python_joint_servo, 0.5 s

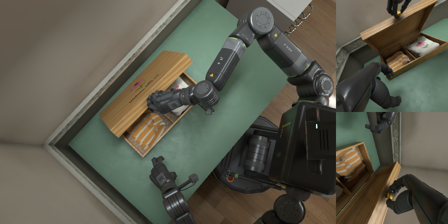R joints 117 26 -94 101 54 -64 8, 604 -35 1065, 68 -36 -64, 47 88 0, 13, tips 15 33 124, 24 61 126, 5 61 124, -10 43 56, -22 42 51. L joints 74 61 -54 110 86 -69 21, 489 208 938, -12 -21 -97, -87 49 0, 59, tips 15 -10 124, 24 -84 125, 6 -84 125, -10 -40 66, -22 -39 59. Torso joints 213. Base. Camera 500 168 2115, 4 -15 -99, -96 -27 0
right.servo_j([2.040, 0.451, -1.638, 1.763, 0.942, -1.121, 0.137])
right.gripper.move(0.013)
right.move_thumb(0.015, 0.033, 0.124)
right.move_index(0.024, 0.061, 0.126)
right.move_middle(0.005, 0.061, 0.124)
right.move_ring(-0.010, 0.043, 0.056)
right.move_little(-0.022, 0.042, 0.051)
left.servo_j([1.298, 1.065, -0.945, 1.928, 1.507, -1.211, 0.359])
left.gripper.move(0.059)
left.move_thumb(0.015, -0.010, 0.124)
left.move_index(0.024, -0.084, 0.125)
left.move_middle(0.006, -0.084, 0.125)
left.move_ring(-0.010, -0.040, 0.066)
left.move_little(-0.022, -0.039, 0.059)
torso.move(0.213)
base.move(0.000, 0.000, 0.000)

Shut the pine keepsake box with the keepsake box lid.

right.servo_j([2.022, 0.413, -1.671, 1.920, 0.798, -1.228, 0.313])
right.gripper.move(0.000)
right.move_thumb(0.018, 0.051, 0.118)
right.move_index(0.021, 0.047, 0.121)
right.move_middle(0.006, 0.055, 0.123)
right.move_ring(-0.011, 0.044, 0.056)
left.servo_j([1.302, 1.067, -0.943, 1.931, 1.509, -1.214, 0.360])
torso.move(0.212)
